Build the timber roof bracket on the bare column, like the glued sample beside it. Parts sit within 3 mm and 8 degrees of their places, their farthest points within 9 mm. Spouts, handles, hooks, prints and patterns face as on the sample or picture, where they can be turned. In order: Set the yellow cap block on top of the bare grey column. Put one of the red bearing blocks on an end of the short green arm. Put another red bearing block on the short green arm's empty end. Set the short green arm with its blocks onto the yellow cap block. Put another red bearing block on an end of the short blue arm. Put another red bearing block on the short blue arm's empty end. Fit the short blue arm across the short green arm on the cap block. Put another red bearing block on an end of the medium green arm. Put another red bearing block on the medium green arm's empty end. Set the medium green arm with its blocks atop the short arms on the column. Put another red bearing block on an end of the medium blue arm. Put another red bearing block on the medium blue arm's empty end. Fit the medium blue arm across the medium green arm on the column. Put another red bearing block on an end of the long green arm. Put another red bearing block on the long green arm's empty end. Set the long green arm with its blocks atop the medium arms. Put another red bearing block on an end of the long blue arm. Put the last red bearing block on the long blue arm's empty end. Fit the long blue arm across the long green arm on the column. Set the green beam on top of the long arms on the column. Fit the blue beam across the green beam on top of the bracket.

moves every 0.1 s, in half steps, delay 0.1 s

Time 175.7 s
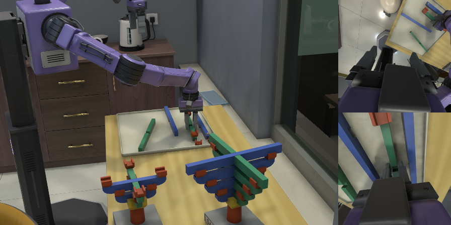C523 R518690658500600500600500507023e464606600 L465596710500600500540500409094e405533768

R500500500500500500477
hold
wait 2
R498492500
R498476500e498496491
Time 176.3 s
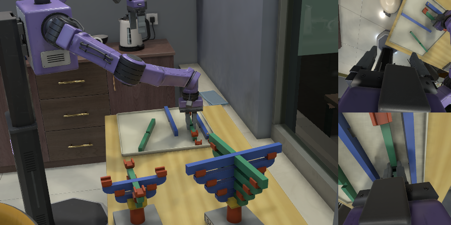C523 R518690658500600500600500507014e464606600 L465596710500600500540500409094e405533768

R498454491e493486476
R493432474
R484418448500498500500
R477414420
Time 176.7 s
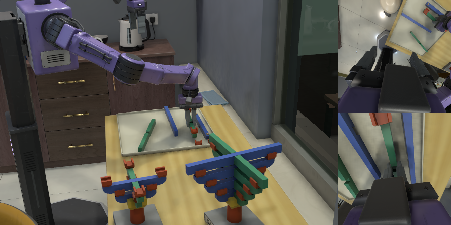C523 R518685657500600500600500507014e464604597 L465596710500600500540500409094e405533768

R469418400500496500500
R466428385
R463434378500496502500
R462440374500496502500
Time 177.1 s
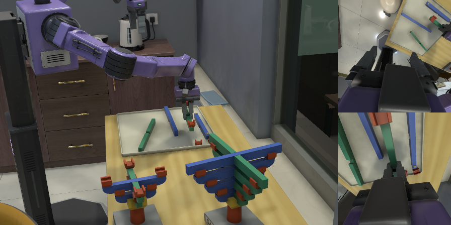C523 R514672643501600500600499509014e457595584 L465596710500600500540500409094e405533768

R462444372500496502500
R461450370500496502500
R461452368500496502500
R461454368500496500500
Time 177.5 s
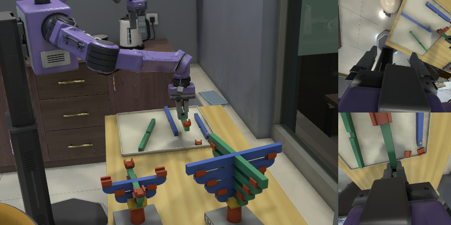C523 R508663623501600500599499511014e446585571 L465596710500600500540500409094e405533768

R461456368500496500500e412436458
R459458367500496500500
R459460367500496502500
R461460368500494500500
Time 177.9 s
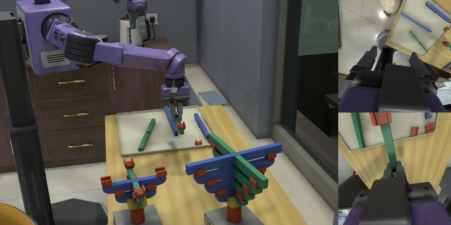C523 R502656602501600501599499513014e432575563 L465596710500600500540500409094e405533768

R461462366
R461464366500496500500
R459466366500496500500
R459468366
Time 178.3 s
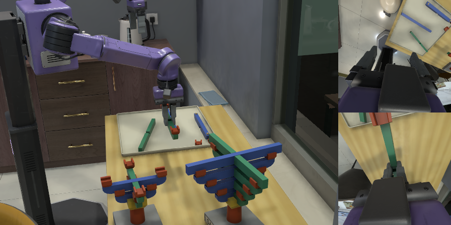C523 R496650581501600501599499516014e419568560 L465596710500600500540500409094e405533768

R459470366498496500500
R459470366498496502500
R459472366498496500500
R460474364500496500500
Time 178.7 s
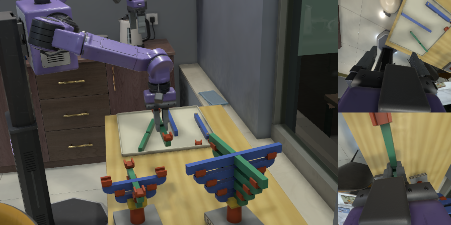C523 R490645559501600501598499518014e409564559 L465596710500600500540500409094e405533768

R460476364500496500500
R460478364500494500500
R460480364
R460482364498496500500
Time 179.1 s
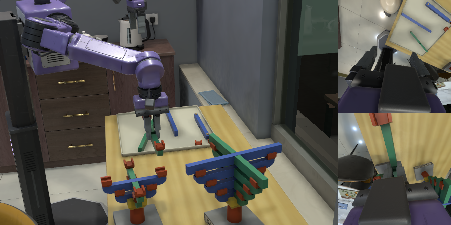C523 R483641538501600501598499521014e405565559 L465596710500600500540500409094e405532768

R460486364498496500500
R460490364
R462498372498496500500
R467506389498496500500
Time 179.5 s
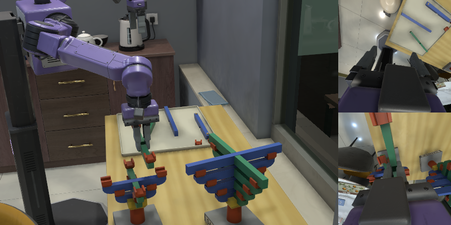C523 R477639516501600501597499523014e406568559 L465596710500600500540500409094e405532768

R476514418
R484518446
R493516472
R498510487
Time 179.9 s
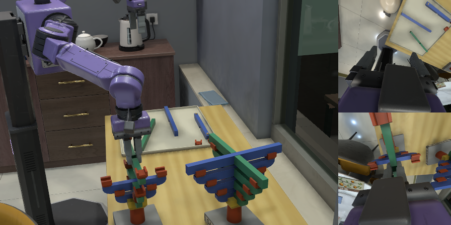C523 R472641501501600501597499525014e413572559 L465596710500600500540500409094e405532768

hold
hold
hold
hold
R500506500
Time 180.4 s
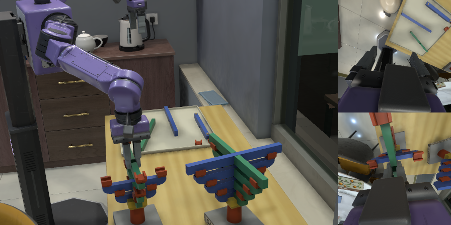C523 R472642499501600500597499525014e414573559 L465596710500600500540500409094e405532768

R500512500500498502500
R500518500
R500520500
R500520500500500500500
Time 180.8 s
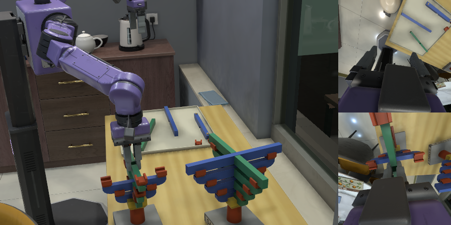C523 R472644499500600500597500526014e415574559 L465596710500600500540500409094e405532768

R498518500
R498516502
R500514502
hold
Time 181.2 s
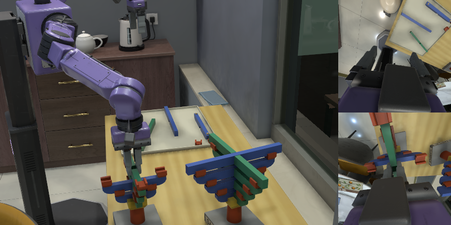C523 R472647499500600500597500525014e416575559 L465596710500600500540500409094e405532768

hold
hold
hold
R500502500500500500520
hold
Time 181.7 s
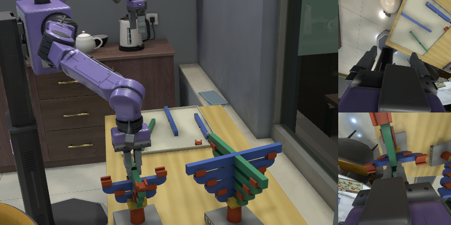C523 R472648499500600500597500526014e416575559 L465596710500600500540500409094e405532768

hold
hold
R500494500
R500476500
R503456507
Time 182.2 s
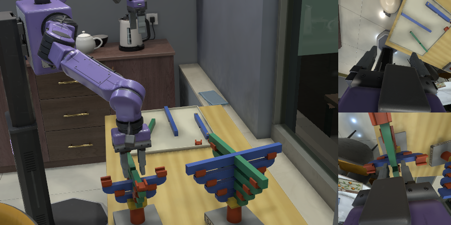C523 R472648499500600500597500526034e416575559 L465596710500600500540500409094e405532768

R512444533500492500500
R526444564500482500500
R540464598500472500500
R548486616500466500500
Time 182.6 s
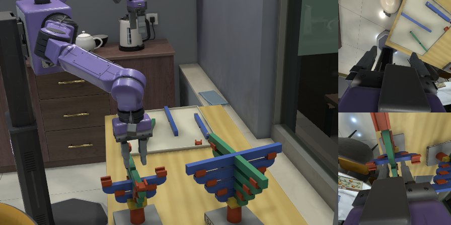C523 R474641503500600500596500529034e413572559 L465596710500600500540500409094e405532768

R552508627500464500500
R552522629502462500500
R554530631502462500500
R552534631502462500500
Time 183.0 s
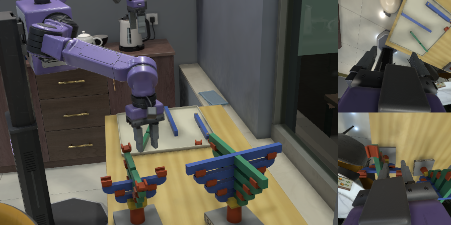C523 R482640521500600499589500546034e408569558 L465596710500600500540500409094e405532768

R552536631502462500500
R552538631502464500500
R552540629502464500500
R552542627500464500500
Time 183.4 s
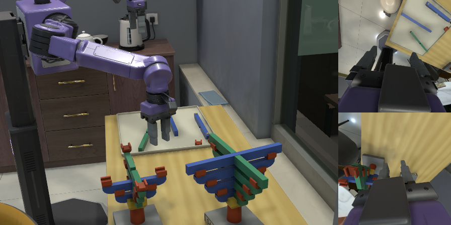C523 R490646542500600500577500564034e411570559 L465596710500600500540500409094e405532768

R552544627500464498500
R550546626500464498500
R550546626500464498500
R550548626500464500500
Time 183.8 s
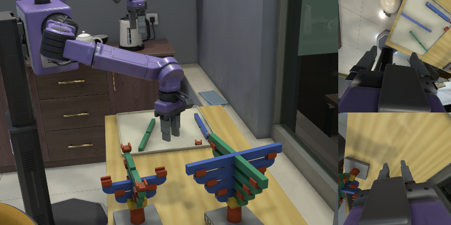C523 R499653562500600500563500578034e418573559 L465596710500600500540500409094e405532768

R550548626500464500500
R551550624500464500500
R551550624502464500500
R551552622502464500500
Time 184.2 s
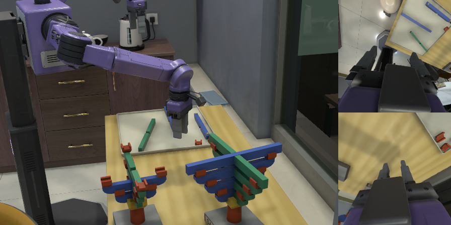C523 R507661582500600500546500589034e430577563 L465596710500600500540500409094e405532768

R551554622500464498500
R549556622500466498500
R549558622500466498500
R546560617500466500500e575550566
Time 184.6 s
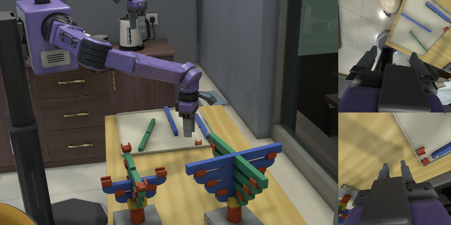C523 R515669601500600500528500596034e444583570 L465596710500600500540500409094e405532768

R541558602500470500500
R532552584500476498500
R523542558500484498500
R513532537500490498500
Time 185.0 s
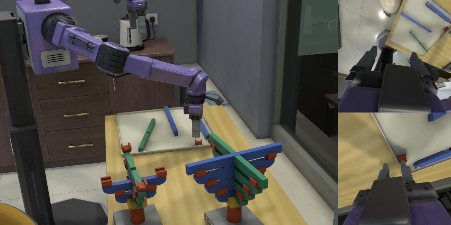C523 R522679618499600500512500599034e455591580 L465596710500600500540500409094e405532768

R507520518
hold
hold
hold
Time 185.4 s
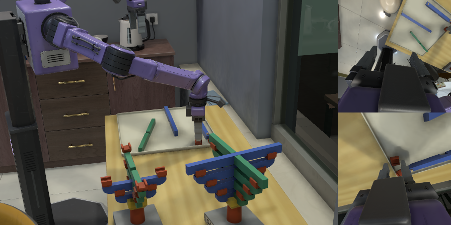C523 R524683623500600500507500600034e458593584 L465596710500600500540500409094e405532768

hold
R500512502
R500526502
R500532502
R500528500
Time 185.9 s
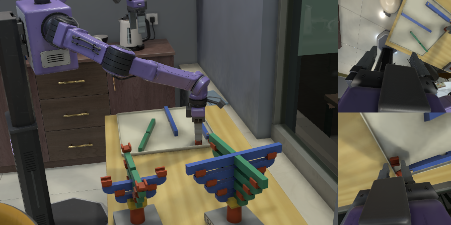C523 R524684623500600500507500600034e458594584 L465596710500600500540500409094e405532768

R500522500
R500518500
hold
R500506500
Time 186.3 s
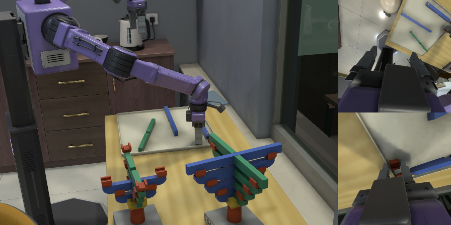C523 R524689623500600500507500600034e459595586 L465596710500600500540500409094e405532768

hold
hold
hold
R500500500500500500465
hold
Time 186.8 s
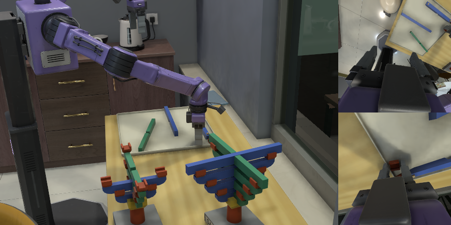C523 R524689623500600500507500600034e459596586 L465596710500600500540500409094e405532768

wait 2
R500498500
R500488500
R502474502500498500500
R508458512500494500500
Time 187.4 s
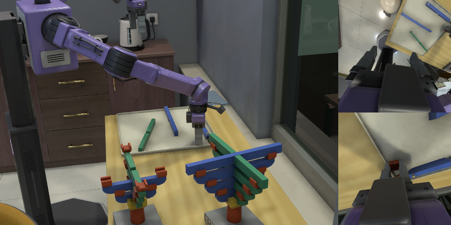C523 R524689623500600500507500600026e459595586 L465596710500600500540500409094e405532768

R518444522500488500500
R533440539500478500500
R543442549500472500500
R545456552500470500500
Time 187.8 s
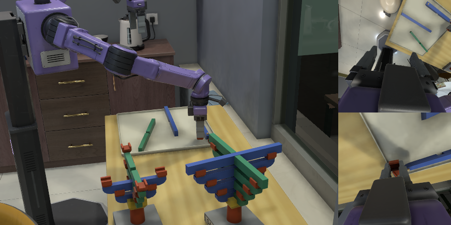C523 R526682626500600500502500600026e460593586 L465596710500600500540500409094e405532768

R540472547500474500500e526510542
R528490532500482500500
R518502520500488500500
R508506510
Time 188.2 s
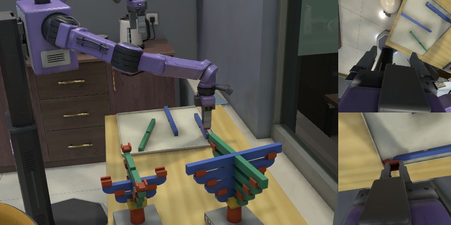C523 R533676633500600500487500599026e464594593 L465596710500600500540500409094e405532768

hold
hold
hold
R500516500500502500500
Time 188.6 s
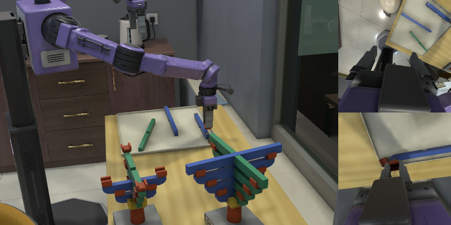C523 R534677634500600500484500599026e465595594 L465596710500600500540500409094e405532768

R500530500
R500536500
R500530502
R500524502
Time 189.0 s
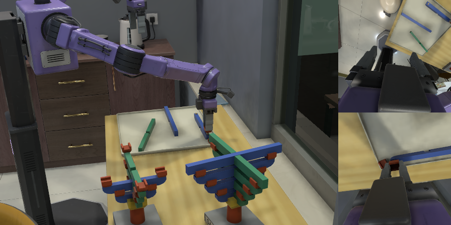C523 R534681634500600500485500599026e465596596 L465596710500600500540500409094e405532768

R500520502
R500520502
R499518504
R499510504
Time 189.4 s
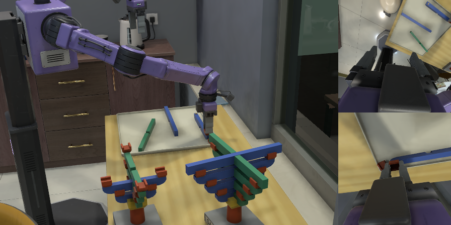C523 R534683634500600500485500599026e466597597 L464596710500600500540500409094e405532768

R499502504
R498500502
hold
hold
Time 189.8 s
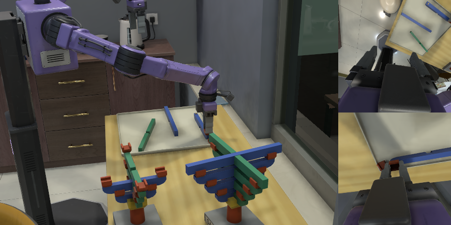C523 R534683635500600500485500599026e466597597 L465596710500600500540500409094e405532768

hold
R500500502500500500510
R500500502500500500509
hold
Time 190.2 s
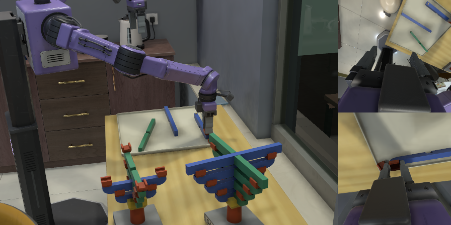C523 R534683635500600500485500599036e466597597 L465596710500600500540500409094e405532768

R500500500
R500498500500502500500
R500488498500506500500
R501476496500514500500
R504470493500526500500
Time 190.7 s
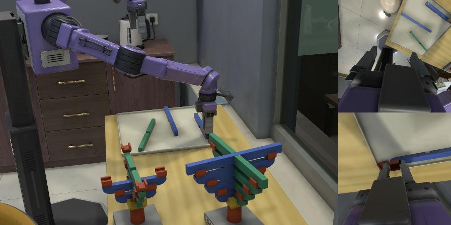C523 R534683635500600500486500599035e466597597 L465596710500600500540500409094e405532768

R504472491500536500500
R504476489500544500500
R504484489500546500500e494498491
R504488489500548500500
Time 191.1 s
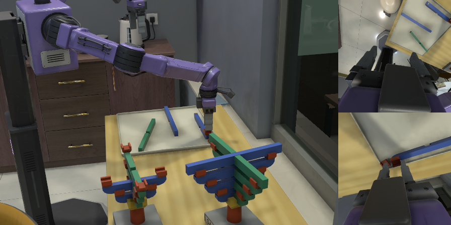C523 R534679633500600500503500600035e466594595 L465596710500600500540500409094e405532768

R505492487500548500500
R505494487500548500500
R505496487500548500500
R505498487500548500500
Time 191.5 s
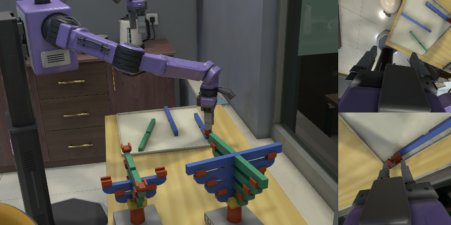C523 R535677632500600501529499596035e465594594 L465596710500600500540500409094e405533768

R505500487500548500500
R504502489500548500500
R504504489500546500500
R504504489500546500500
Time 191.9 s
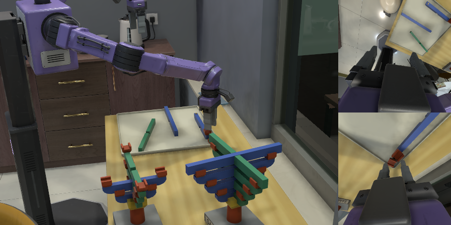C523 R536677629500600501553499585035e465593594 L465596710500600500540500409094e405533768

R504504489500546500500
R505506487500548500500e498506500
R505508487498548500500
R505512487498548500500
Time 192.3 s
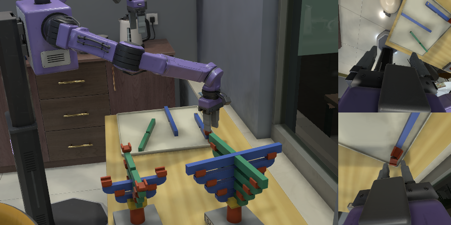C523 R537678628500600501573499568035e465593594 L465596710500600500540500409094e405533768

R504514489500546500500
R504516489500542500500
R504516491500534500500
R503518495500524500500
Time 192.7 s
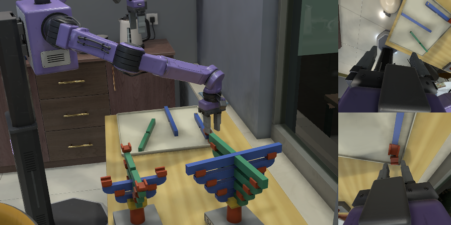C523 R537680626500600500588499548035e465594594 L465596710500600500540500409094e405533768

R501516496500516500500
R500512498
R500506500
R500502500500502500500
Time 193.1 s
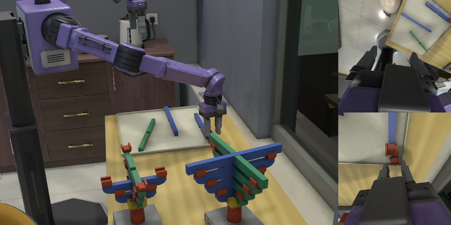C523 R538682625500600500593500537035e466595595 L465596710500600500540500409094e405533768

hold
hold
hold
R500514500
R500526500
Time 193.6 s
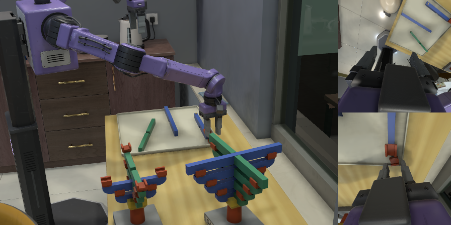C523 R538683625500600500593500536035e466595596 L465596710500600500540500409094e405533768

R498532500
R498530500
R498524500
R500518500
